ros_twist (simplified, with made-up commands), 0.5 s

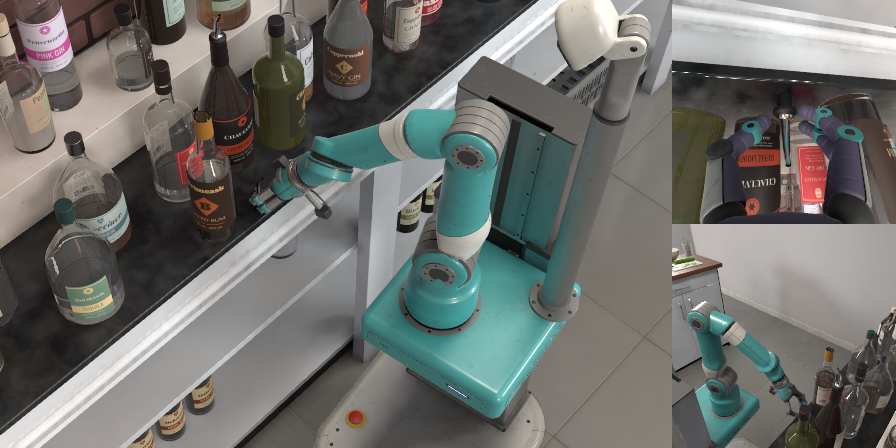R 127 -335 41, 3 -60 -80, 100 5 0, 28, tips 0 -21 121, 10 21 122, -10 21 122. Camera 1060 471 1611, -49 -34 -80, -59 81 1

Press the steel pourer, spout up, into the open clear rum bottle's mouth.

twist: {linear: {x: 0.001, y: -0.022, z: -0.015}, angular: {x: 0.00, y: 0.00, z: 0.00}}
gripper: {position: 0.037}
thumb: {thumb_x: 0.000, thumb_y: 0.000, thumb_z: 0.000}
index: {index_x: 0.000, index_y: 0.000, index_z: 0.000}
middle: {middle_x: 0.000, middle_y: 0.000, middle_z: 0.000}
